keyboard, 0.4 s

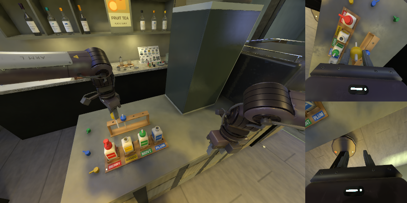R 262 425 199, 0 100 0, 100 0 9, 44. L -198 382 366, 0 100 1, -71 -1 70, 36. Base. Camera 648, 0 63 78, 100 0 0

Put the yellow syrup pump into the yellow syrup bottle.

L> d43 f6 s50 q26 x8
